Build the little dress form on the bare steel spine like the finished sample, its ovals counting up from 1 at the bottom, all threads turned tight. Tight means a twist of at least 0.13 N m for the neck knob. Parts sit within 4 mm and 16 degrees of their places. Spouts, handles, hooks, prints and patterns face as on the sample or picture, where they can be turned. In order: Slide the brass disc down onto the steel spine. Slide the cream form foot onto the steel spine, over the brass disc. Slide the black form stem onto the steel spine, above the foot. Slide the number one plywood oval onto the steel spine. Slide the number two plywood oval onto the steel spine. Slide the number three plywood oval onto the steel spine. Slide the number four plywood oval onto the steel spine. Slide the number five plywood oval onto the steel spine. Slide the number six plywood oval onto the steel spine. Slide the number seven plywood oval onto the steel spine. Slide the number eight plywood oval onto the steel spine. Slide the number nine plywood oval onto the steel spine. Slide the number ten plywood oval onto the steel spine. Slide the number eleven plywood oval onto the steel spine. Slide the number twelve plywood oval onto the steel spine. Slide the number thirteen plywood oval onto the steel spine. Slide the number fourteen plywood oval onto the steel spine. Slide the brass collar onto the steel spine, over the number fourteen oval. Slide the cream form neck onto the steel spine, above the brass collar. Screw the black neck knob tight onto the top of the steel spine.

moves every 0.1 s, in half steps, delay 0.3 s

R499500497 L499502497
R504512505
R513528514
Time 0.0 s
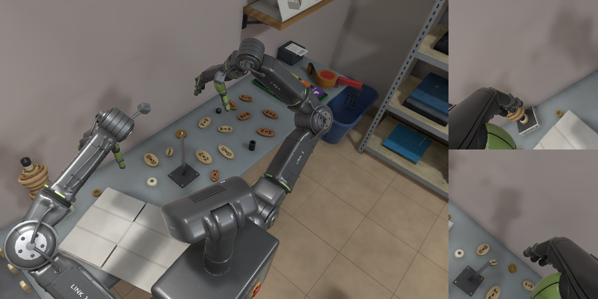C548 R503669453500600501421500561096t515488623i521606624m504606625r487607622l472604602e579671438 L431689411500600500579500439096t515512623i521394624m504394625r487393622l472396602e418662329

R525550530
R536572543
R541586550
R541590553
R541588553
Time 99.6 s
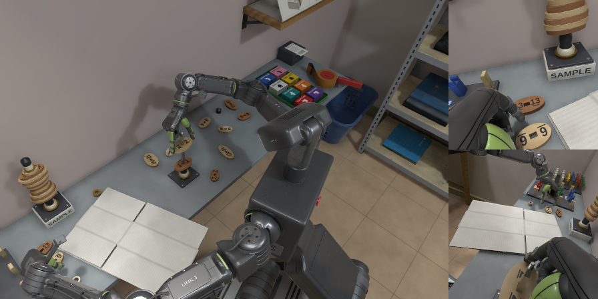C548 R478735466527593474432500427058t515497625i515596626m506545563r490543556l478542550e545715521 L382771368515593534591500458034t515487624i515420626m507457574r490460566l479461559e467722315

R503562500
R503540500
R503518500
hold
hold
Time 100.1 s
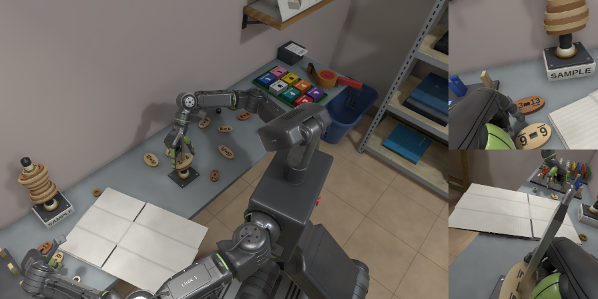C548 R478755466527593474432500427058t515497625i515596626m506545563r490543556l478542550e548726522 L382771368515593534591500458034t515487624i515420626m507457574r490460566l479461559e467722315

R502500501t500508501i500494501
R500500503t500503500i500498500
Rt500499500i500501500
R499500502t500496500i500503499
R487492513t500495500
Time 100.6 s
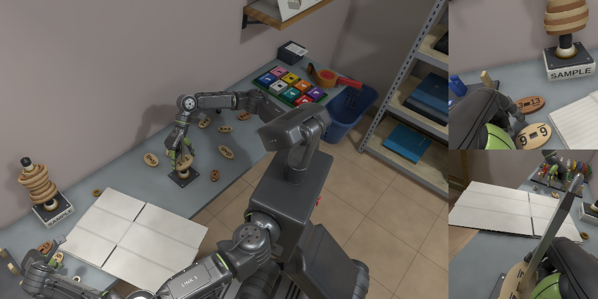C548 R478757466527593474432500427058t515498625i515597626m506545563r490543556l478542550e549727522 L382771368515593534591500458034t515487624i515420626m507457574r490460566l479461559e467722315

R478482531
R489478561500496500500t500495499i500503499m500499505r500499504l501498502
R512480587500490500500t500506500i500496500m500499511r500497511l501497509
R544484595500488500500t500512500i500487500r500498510e536484522
R570492588500486500500t500513500i500487500e556486530
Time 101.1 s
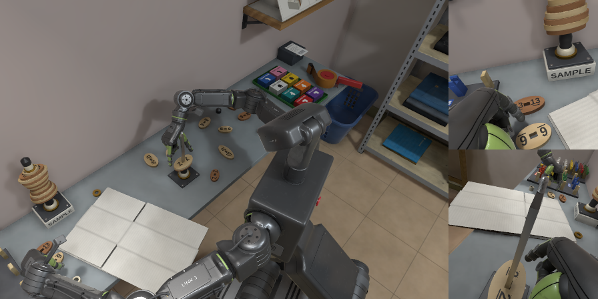C548 R474754471527593474432500427065t515492624i515600625m506545563r490543556l478542550e547726521 L382771368515593534591500458034t515487624i515420626m507457574r490460566l479461559e467722315

R587500580500484500500i500498500
R592506574500484500500t500505500i500495500r500500499l500501500
R595512567500484500500t500502500i500499500r500499500
R599516562500484500500t500506500i500493500r500500499
R602522555501484498500t500510500i500491500m500500497r500500498l500500498
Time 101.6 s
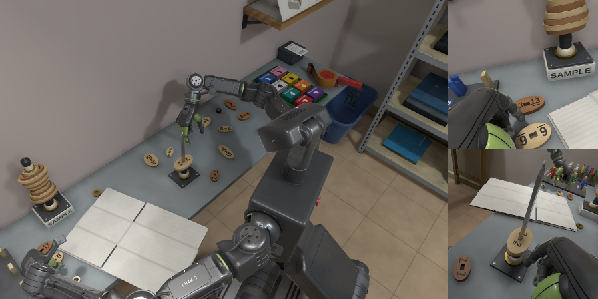C548 R493752497530593478443499418047t515505624i515590625m506544574r490540566l479539559e562723528 L382771368515593534591500458034t515487624i515420626m507457574r490460566l479461559e467722315

R603524550501486498500t500501500i500499500m500500501r500500501l500500501e584494511
R603526547498486499500t500497500i500503500m500500501r500500501
R603528547498486499500
R603528547500484500500
R603526547500484500500
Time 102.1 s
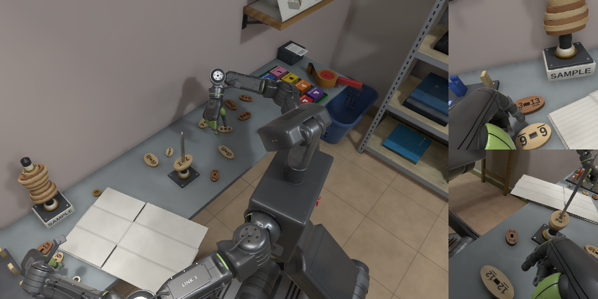C548 R521757512533593483455499411039t515510624i515584625m506544574r490540566l478539559e585723532 L382771368515593534591500458034t515487624i515420626m507457574r490460566l479461559e467722315

R603526547501486498500
R603528547501486498500
R603528547500484500500
R599526546498486499500
R579520536498488499500
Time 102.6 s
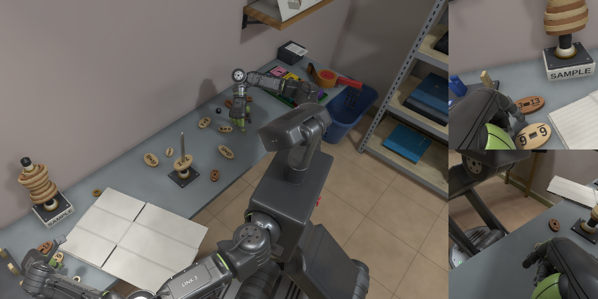C548 R546764524535593487466500406043t515507624i515586625m506544574r490540566l478539560e601721531 L382771368515593534591500458034t515487624i515420626m507457574r490460566l479461559e467722315

R554514523500492500500
R528508513501496498500
hold
hold
hold
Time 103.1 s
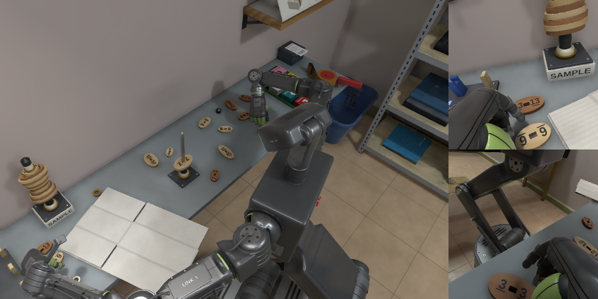C548 R567769534536593490476499403043t515507624i515586625m506544574r490540566l478539560e614717527 L382771368515593534591500458034t515487624i515420626m507457574r490460566l479461559e467722315

hold
hold
R497502500
hold
R498502499
hold
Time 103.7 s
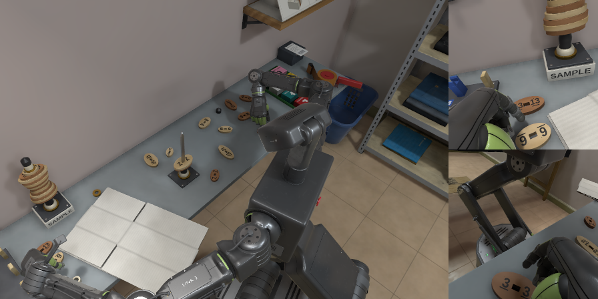C548 R568769534537593491477499403043t515507624i515586625m506544574r490540566l478539560e614717527 L382771368515593534591500458034t515487624i515420626m507457574r490460566l479461559e467722315

hold
R503518493502500501500
R507536485
R507540488
R502534494t500506500i500494500
R500522497t500512500i500488500
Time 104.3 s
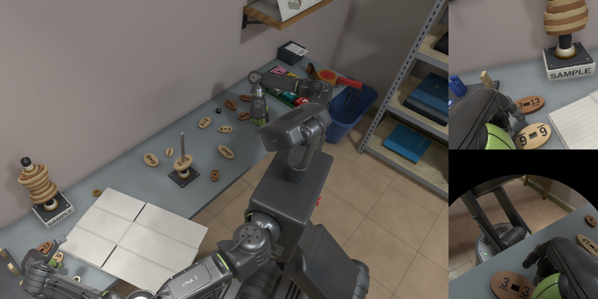C548 R568772533536593491477500403043t515507624i515586625m506544574r490540566l478539560e615717527 L382771368515593534591500458034t515487624i515420626m507457574r490460566l479461559e467722315

Rt500507500i500492500
R501504498t500506500m500500499r500500499l500500499
Rt500510499i501493499m500500497r500500497l500500497
Rt500513498i501490498l501500497
Rm500500497r500500497
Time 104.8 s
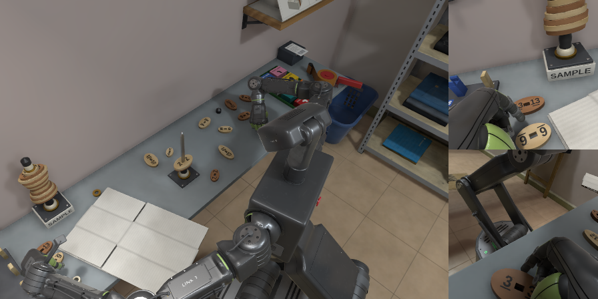C548 R568777532536593492477500403032t516514624i515578626m506544574r490540566l478539560e615718527 L382771368515593534591500458034t515487624i515420626m507457574r490460566l479461559e467722315

Rt499512499i501489499m500500497r500500497l501501498
Ri501489499m500500497l501500498
R500500500m500500497r500500497l500500498
R498480499m500500497r500500497l500500498
R491458492500502500500
R468440479500522500500t501512498m500500497r500501497l500501498
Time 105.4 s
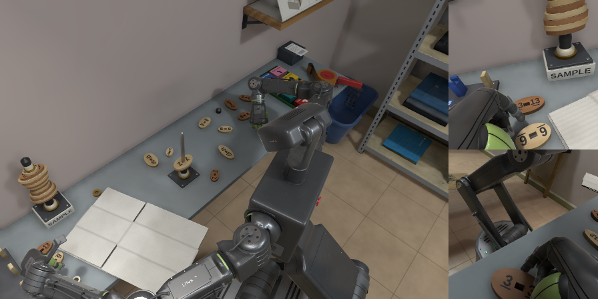C548 R568777532536593492477500403028t516516624i515576625m506544569r490540561l479540556e615717527 L382771368515593534591500458034t515487624i515420626m507457574r490460566l479461559e467722315

R442432466500544500500
R429436458500554500500m500500497l500501498
R422440453500558500500
R419440450500560500500t501511498m500501498r499501499l500501499
R419440450500558500500
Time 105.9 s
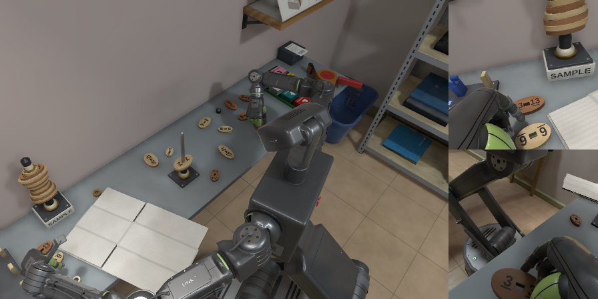C548 R561765528534593486461501408028t515517624i515576625m506544565r490541558l479541553e616716527 L382771368515593534591500458034t515487624i515420626m507457574r490460566l479461559e467722315

R419440450499558502500
R421442449499560502500r500502499
R421442449500560500500
R421442449500560500500
R421440449502560501500e466500514
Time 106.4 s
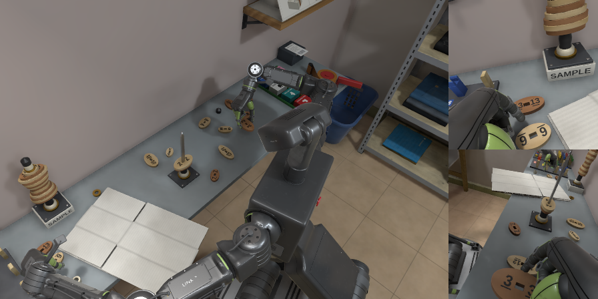C548 R538748514522593470419501442029t516517624i515576625m506545563r490542556l478542551e617714526 L382771368515593534591500458034t515487624i515420626m507457574r490460566l479461559e467722315

R421440449502560501500e451496517 Le501496498
R421442449499558502500
R422442447499560502500
R422440447500560500500
R422440447500560500500
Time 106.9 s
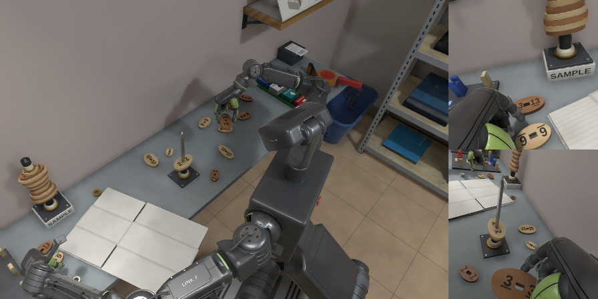C548 R516732500503593464400501494029t516517624i515576625m506545563r490543556l478542551e608714529 L382771368515593534591500458034t515487624i515420626m507457574r490460566l479461559e467721315

R420442446499560502500
R423442448499558502500
R440454459500546500500
R459470472500532500500e432452473
R481486485499518502500e467472484
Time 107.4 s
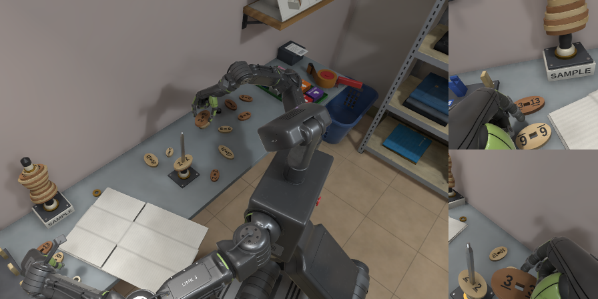C548 R493715485483593468412500547029t516517624i515576625m506545563r490543556l478542551e576707532 L382771368515593534591500458034t515487624i515420626m507457574r490460566l479461559e467722315

Rt502511499
hold
R502502501
hold
R499502489
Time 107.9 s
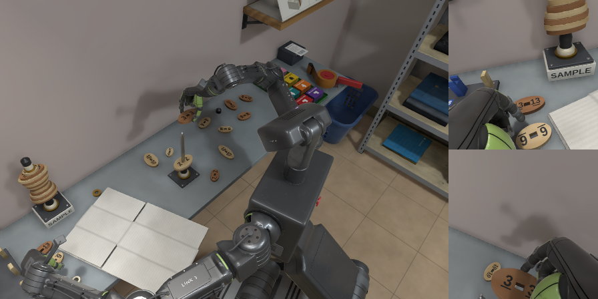C548 R483708479474593473427500568029t516517624i515576625m506545563r490543556l478542551e559698526 L382771368515593534591500458034t515487624i515420626m507457574r490460566l479461559e467721315

R495502475
R487506456
R483510445
R485510452
R492508468
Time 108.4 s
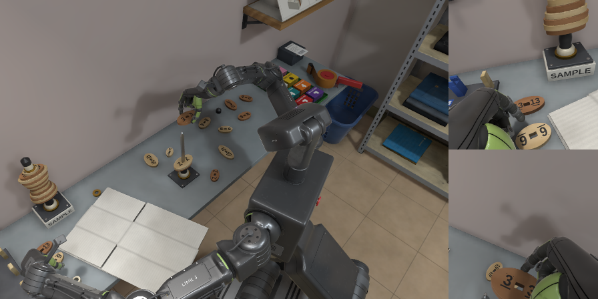C548 R482708476474593473427500568029t517517625i515576625m506545563r490543556l478542551e557697525 L382771368515593534591500458034t515487624i515420626m507457574r490460566l479461559e467722315

R499506486
hold
hold
R502500501
hold
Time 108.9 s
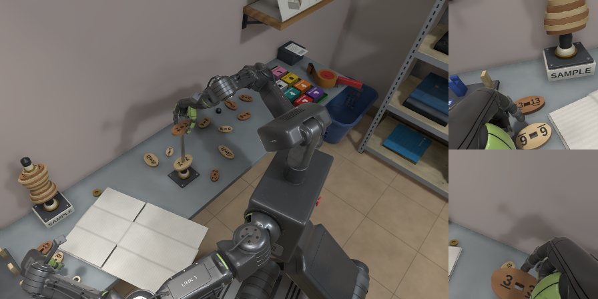C548 R478710466475593473427500568029t517517625i515576625m506545563r490543556l478542551e548696521 L382771368515593534591500458034t515487624i515420626m507457574r490460566l479461559e467721315

R503506500
R503510500
R503512503
R503512503
R503512500
R503510500
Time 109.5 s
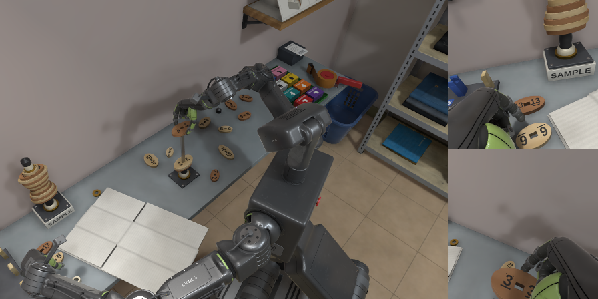C548 R478711466474593473427500568029t517517625i515576625m506545563r490543556l478542551e548696521 L382771368515593534591500458034t515487624i515420626m507457574r490460566l479461559e467722315

R503510500
R503510500
R502512501t500511498
R503512500
R503510500
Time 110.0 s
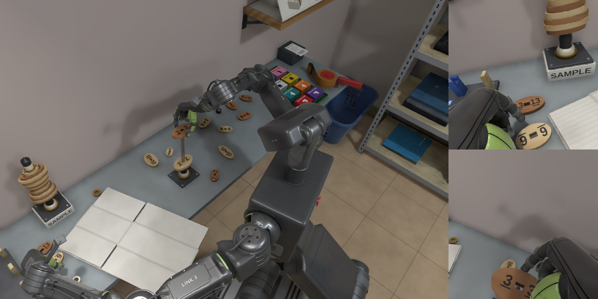C548 R478714466474593473427500568029t517517625i515577625m506545563r490543556l478542551e548698522 L382771368515593534591500458034t515487624i515420626m507457574r490460566l479461559e467722315

R503512500
R503512500
R503510500
R503508500
R503508500
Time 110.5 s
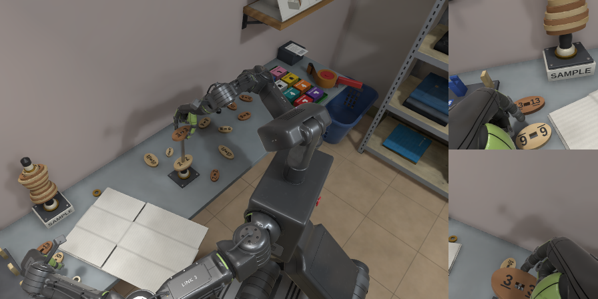C548 R478717466474593473427500568028t517517624i515577625m506545563r490543556l478542551e549699522 L382771368515593534591500458034t515487624i515420626m507457574r490460566l479461559e467721315

hold
hold
hold
R503520500
R503542500
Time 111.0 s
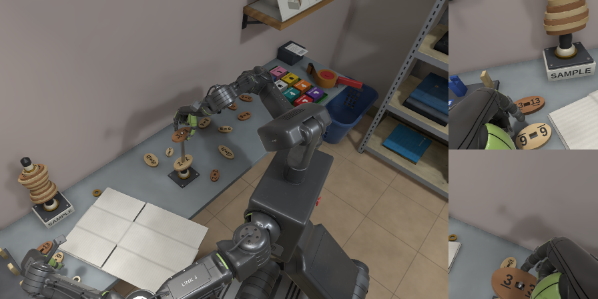C548 R478718466474593473427500568028t517518624i515577626m506545563r490543556l478542551e549700522 L382771368515593534591500458034t515487624i515420626m507457574r490460566l479461559e467721315

R503564500e508530509
R503580500e510540510
R503588500e508542506
R502588501
R502584501
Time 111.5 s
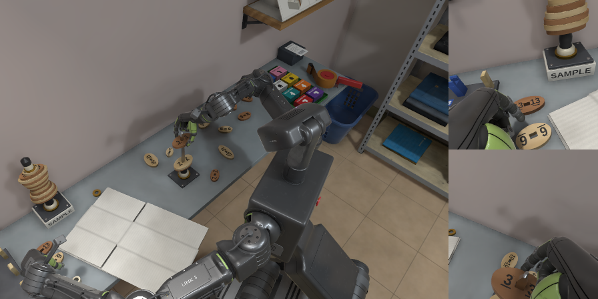C548 R478731466474593473427500568028t517518624i515577626m506545563r490543556l478542551e550707524 L382771368515593534591500458034t515487624i515420626m507457574r490460566l479461559e467722315

R503576500
R503558500
R502536501
R503518500
R503506500
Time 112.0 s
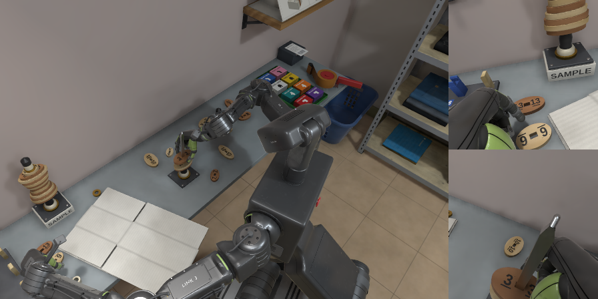C548 R478751466475593473427500568028t517518624i515577626m506545563r490543556l478542551e551717525 L382771368515593534591500458034t515487624i515420626m507457574r490460566l479461559e467722315

Rt499510499
hold
hold
hold
Rt500505499i500494499
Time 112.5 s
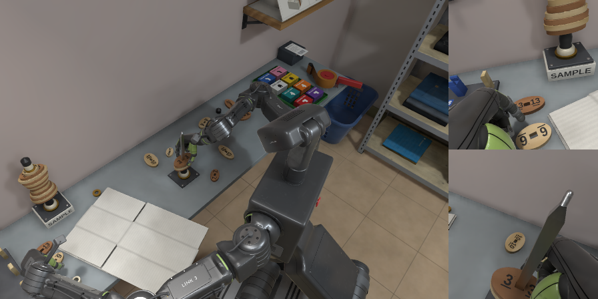C548 R478754466475593473427500568028t516518624i515577626m506545563r490543556l478542551e552720525 L382771368515593534591500458034t515487624i515420626m507457574r490460566l479461559e467722315

R503500503t501500500i500499500
Rt500498500i500502500
R506500505t500496500i500504500
R517492517t499491500i500509500m500499503r500499502l500499501
R532484534500502500500t499491500m500499507r500496503l500500503
R543488561500510500500t499494500i500504500m500498507r500499505l500499504e573486528
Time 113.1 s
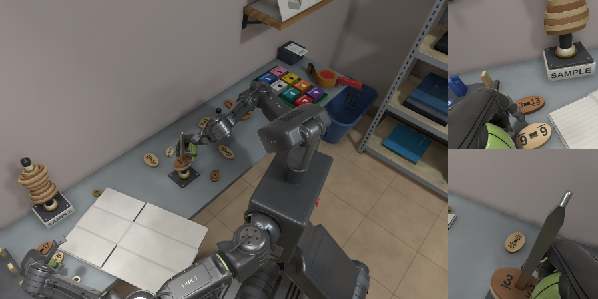C548 R478754466475593473427500568031t516516624i515579626m506545563r490543556l478542551e553720525 L382771368515593534591500458034t515487624i515420626m507457574r490460566l479461559e467722315

R550498584500522500500t500495500i500504500m500499507r500499504e588490528
R539512595500538500500t500485500i500514500m500500505r500502505l501498505e570500518
R524526597500552500500t500486500r500499505l501498503e541508507
R514530597500558500500m500501502l501499503e522508502
R514530597500560500500r500499503
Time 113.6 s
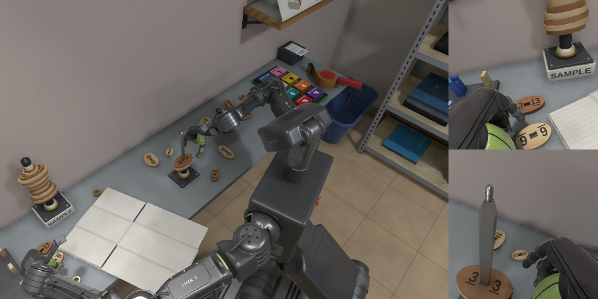C548 R487751479472593475433500574043t515507624i515587626m506543570r490541560l478541555e567718530 L382771368515593534591500458034t515487624i515420626m507457574r490460566l479461559e467722315

R516532595501560498500l500500501
R516532595501558498500l500500501
R513532595501558498500
R513532595500560500500
R511530594502560501500e490508497
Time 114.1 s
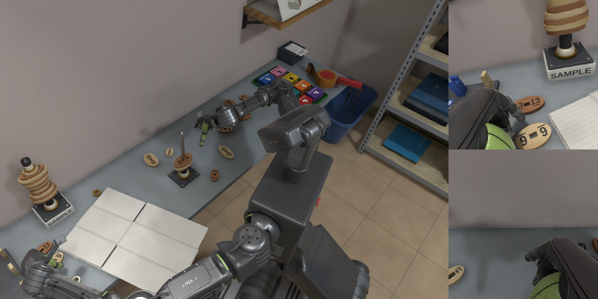C548 R492759506463593492480501598064t515493624i515601625m506544574r490540566l479539559e575720532 L382771368515593534591500458034t515487624i515420626m507457574r490460566l479461559e467722315

R511530591501556498500e487504497
R509524574501546498500
R508518550501532498500
R504508524502516501500
R502502507
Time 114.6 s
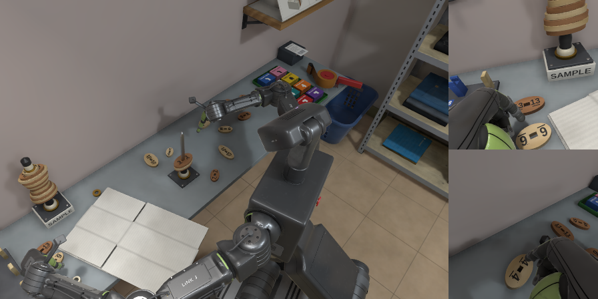C548 R495767533465593512534501594064t515493624i515601625m506544574r490540566l478539560e573723531 L382770368515593534591500458034t515487624i515420626m507457574r490460566l479461559e467721315

R502500501
hold
hold
hold
hold
R503500500
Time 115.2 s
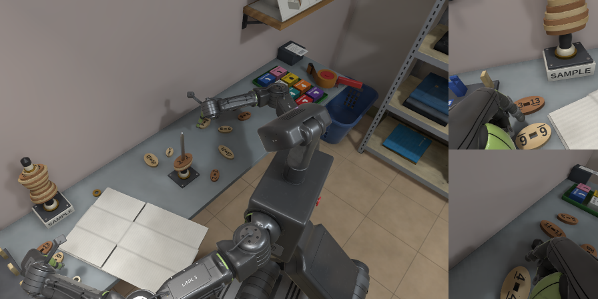C548 R496769541467593518548500588064t515493624i515601625m506544574r490540566l478539560e572725531 L382771368515593534591500458034t515487624i515420626m507457574r490460566l479461559e467722315

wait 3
R504518508
R505532517
R504538514
R503532505500498500500t500506500i500496500
R502522501t500512500i500490500
Ri500490500
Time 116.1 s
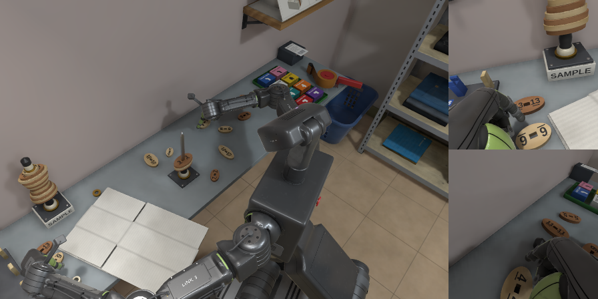C548 R496773543467593518548500588064t515493624i515601625m506544574r490540566l478539560e573726531 L382771368515593534591500458034t515487624i515420626m507457574r490460566l479461559e467722315

Rt500501500i500499500
R501502498t500505501i500495501m500500498r500500498l500500498
Rt500510501i500490501m500500497r500500497l501500497
Rt500512500i501488500m500500497
Rm500500497r500500497l501501497
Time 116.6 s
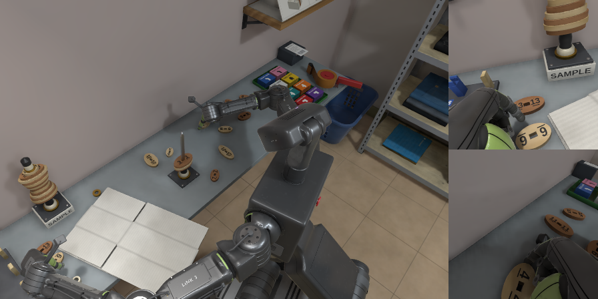C548 R496777543467593518547500588052t515501625i515593626m506544574r490540566l478539559e573728530 L382771368515593534591500458034t515487624i515420626m507457574r490460566l479461559e467722315

Rm500500497r500500497
R500498500m500500497l500500498
R500478497m500500497r500500497l500500498
R501456493500496500500i500490501m500500497l500500498
R498446483500478500500
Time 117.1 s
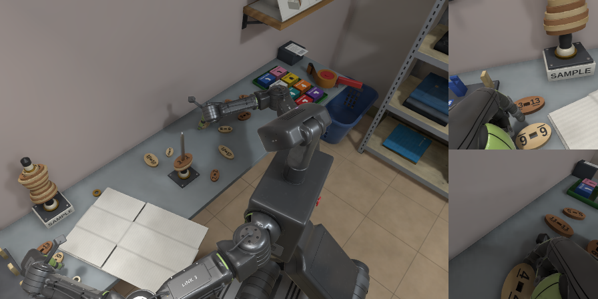C548 R496777543467593518547500588050t515502625i515591625m506544569r490540561l479540555e573727530 L382771368515593534591500458034t515487624i515420626m507457574r490460566l479461559e467722315

R496446473500458500500m500500497r500501497l500501498e532470508
R494450467500446500500e542468508
R492454462500442500500
R491456460500442500500t501510501m500501498r499501499l500501499
R490456458499442502500
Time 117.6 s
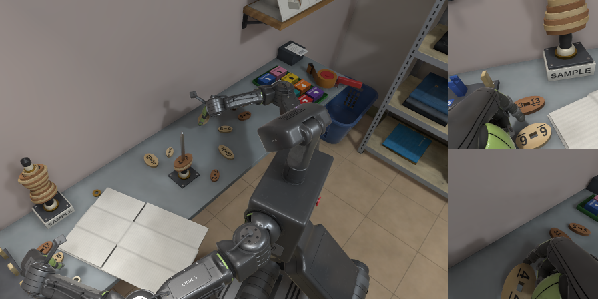C548 R495765538464593510527500596050t515503624i515591626m506544565r490541558l479540552e577723532 L382771368515593534591500458034t515487624i515420626m507457574r490460566l479461559e467722315

R490456458499442502500
R491456460500442500500r500502499
R490456461500442500500
R489456460499442502500
R489456460497442500500
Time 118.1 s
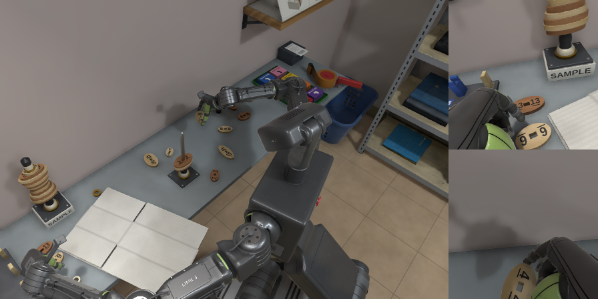C548 R492752526464593490473500596051t515502625i515591626m506545562r490542557l478542551e588718533 L382771368515593534591500458034t515487624i515420626m507457574r490460566l479461559e467722315

R489456460500442500500e506484502
R489456460500440500500e496486502
R487456459499440502500e487488500 Le500500500
R488458457499442502500
R488458457500442500500
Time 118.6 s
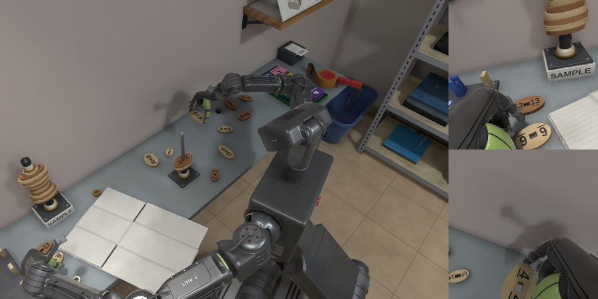C548 R489740514475593473426500567051t515502625i515591626m506545562r490543556l478542551e592714532 L382771368515593534591500458034t515487624i515420626m507457574r490460566l479461559e467721315

R488456457500442500500
R488456457500442500500
R488458457500440500500
R487458456500440500500
R487456456499442502500
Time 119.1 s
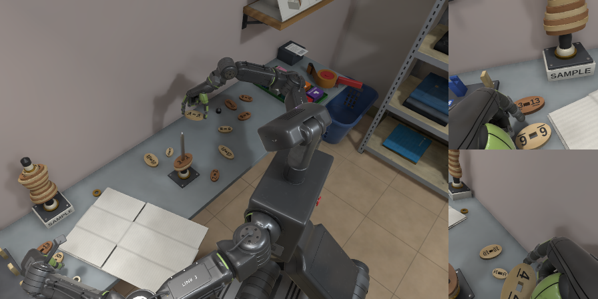C548 R486728503493593463402500518051t515502625i515591626m506545562r490543556l478542551e584711533 L382771368515593534591500458034t515487624i515420626m507457574r490460566l479461559e467721315

R488456454499442502500
R488458454500442500500e424478477
R488462454500442500500e419474470
R488468452500442500500e421478464
R489476447500446500500
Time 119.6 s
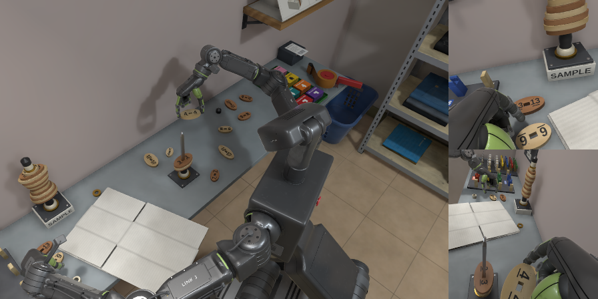C548 R483715490514593465407500463051t515502625i515591626m506545562r490543556l478542551e565709530 L382771368515593534591500458034t515487624i515420626m507457574r490460566l479461559e467721315

R486486437500466500500
R485494429500486500500
R489506434
R492512447
R495510471
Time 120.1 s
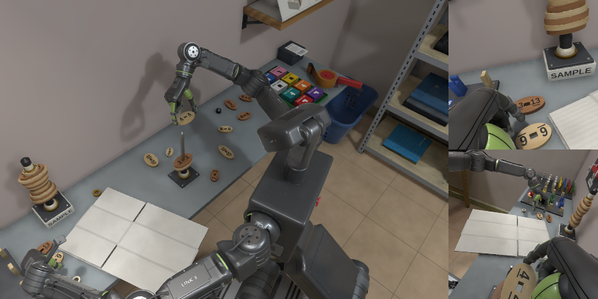C548 R480708475527593474431500427051t515502625i515591626m506545562r490543556l478542551e545703520 L381771368515593534591500458034t515487624i515420626m507457574r490460566l479461559e467722315

hold
R502500501499500502500
R503500503
R503502503
R504512501
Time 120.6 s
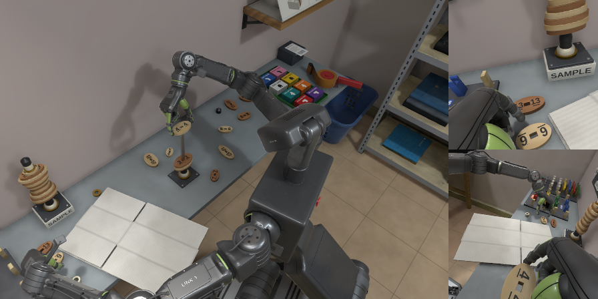C548 R477710466528593475432501427051t515502625i515591626m506545562r490543556l478542551e540704518 L382771368515593534591500458034t515487624i515420626m507457574r490460566l479461559e467722315

R506524502
R505534504
R503544503e512520510
R503564500e516526513
R503580500
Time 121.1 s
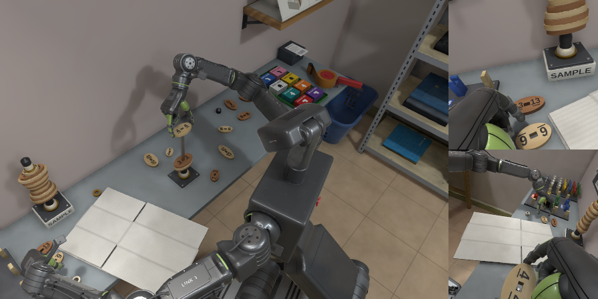C548 R478713467527593475432500427051t515502625i515591626m506545562r490543556l478542551e541705518 L382771368515593534591500458034t515487624i515420626m507457574r490460566l479461559e467722315

R504594501
R503596503
R503594500
R503588500
R504568501
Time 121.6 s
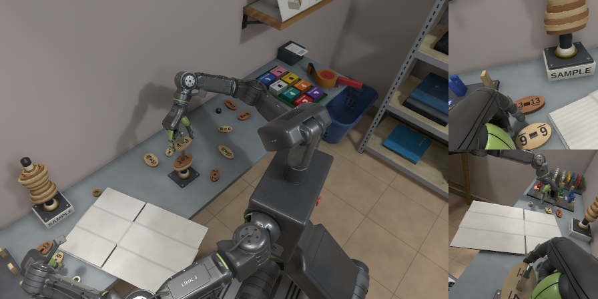C548 R478734466527593474432500427050t516503625i515592626m506545562r490543556l478542551e545715521 L382771368515593534591500458034t515487624i515420626m507457574r490460566l479461559e467721315

R504544501e510516503
R503522500
hold
hold
hold
